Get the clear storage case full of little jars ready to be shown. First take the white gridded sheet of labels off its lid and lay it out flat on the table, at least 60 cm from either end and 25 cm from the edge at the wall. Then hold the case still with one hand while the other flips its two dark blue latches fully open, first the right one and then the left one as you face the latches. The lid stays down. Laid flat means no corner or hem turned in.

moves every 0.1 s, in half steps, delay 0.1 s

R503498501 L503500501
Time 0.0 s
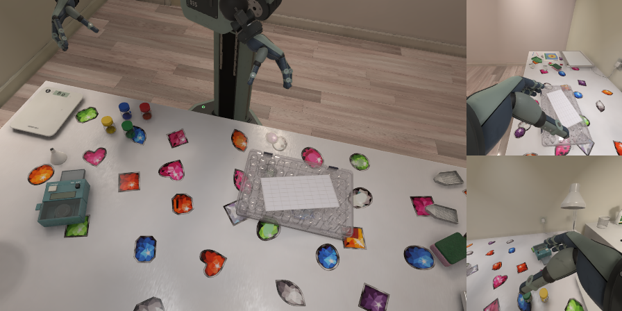C554 R399626439565557450441497419080t513490603i518589604m503590605r489590602e381580552 L528622394498569427401488491081t513510603i518411604m503411605r489410602e528550473

L506506498501506497500t500499500i500501500m500501500r500501500
L513516495505514492500t500499500
L521530488509524486500t500498501i500502501m500503500r500503500
L530542482512534480500t500497501i500502501m500501500r500501500
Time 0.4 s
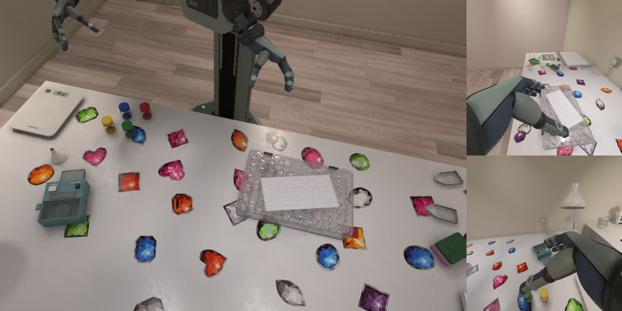C554 R399626439565557450441497419080t513490603i518589604m503590605r489590602e381580552 L530625393496570429400492498081t513509603i518412604m503411605r489411602e529550472

L534552478514542475500t500497501i500503501m500503500r500503500
L538558477517548472500t500494501i500503501m500501500r500505500
L537560475516550470500t500486502i500507501m500503500
L539560472516550470500t500498500i500502500m500503500r500502500
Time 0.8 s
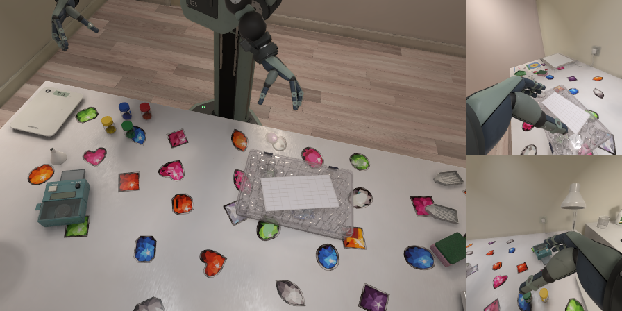C554 R399626439565557451441497419080t513490603i518589604m503590605r489590602e381580552 L536636388489579440405509529077t513504605i518416606m503414605r490416602e535553466

L537558475516548470500t500500499i500502499m500505500r500503500
L537560475516550470500t500501500i500499500m500501500r500504500
L536560475517550472500t500488501i500506501m500504500r500505500e542526475
L535558474517550472500t500500499i500501500m500502500r500501500e513518478
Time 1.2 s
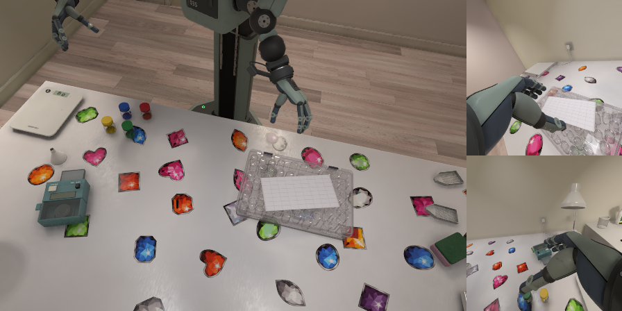C554 R399626439565557451441497419080t513490603i518589604m503590605r489590602e381580552 L544650383488588454425521562070t513500605i518419606m503418605r490420602e547558458

L535556474516550470500t500501499i500501499m500505500r500503500e491516471
L533558474516550470500t500502499i500500499m500505500r500503500e483522462
R499500503 L532562472519550471500t500497499i500503499m500505500r500505500e475532452
L532564471520550473500t500497500i500504500m500504500e486542447
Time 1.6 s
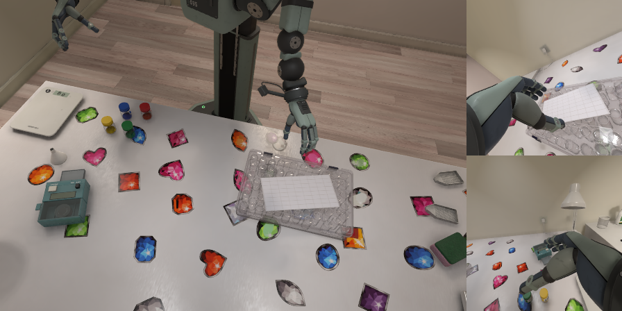C554 R399626439565557450441497419080t513490603i518589604m503590605r489590602e381580552 L552663377494595469456525586062t513497605i518422605m503423605r490424602e547562452

L527570466526544479500t500497500i500505500m500504500r500503500
L523578459536534488500t500492500i500505500
L515570460537520496500t500484499i500508500m500504500
L507554469530508499500t500499500i500501500m500501500
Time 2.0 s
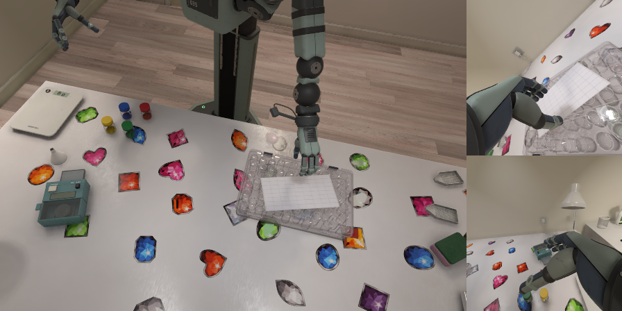C554 R399626439565557450441497419080t513490603i518589604m503590605r489590602e381580553 L558679370500600492485508599050t513491604i518428605m504428605r490427602e546573441

L502530482518502502500t500506500
L500510494507500502500m500499500
hold
L500498504
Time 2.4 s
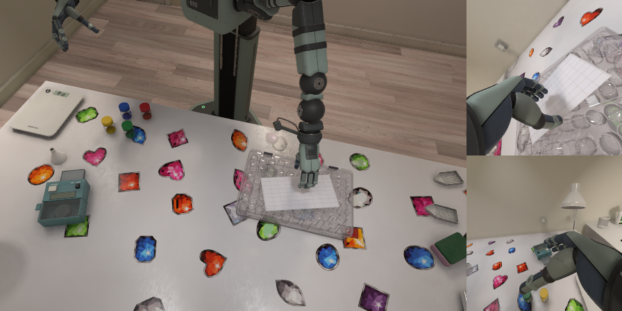C554 R399626439565557451441497419080t513490603i518589604m503590605r489590602e381580553 L558685367499600504487496599052t513493604i518429605m504428605r490427602e547581435

hold
L499504503500494500500
L501510502503486501500
L500516500504482500500
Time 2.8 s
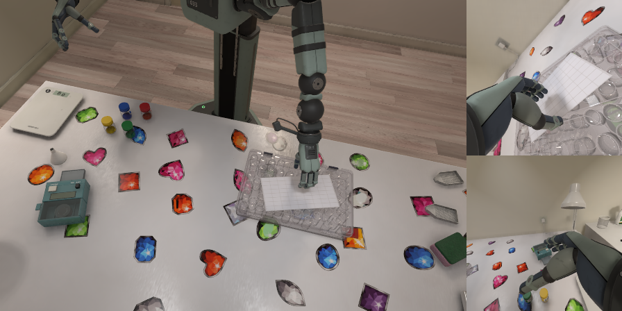C554 R399626439565557451441497419080t513490603i518589604m503590605r489590602e381580553 L558685367499600504484496599053t513493604i518428605m504428605r490427602e546581435

L501518502504482500500
L501520502503488501500
L501520502
L501516502500498500500
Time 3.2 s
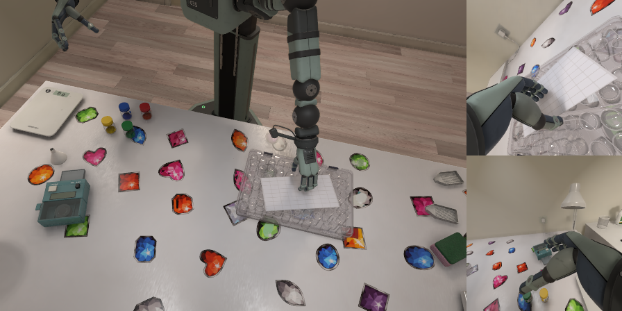C554 R399626439565557451441498419080t513490603i518589604m503590605r489590602e381580553 L559690367498600506474493596053t513493604i518428605m504428605r490427602e545584433

hold
hold
hold
L500500506
L504500522m500499500
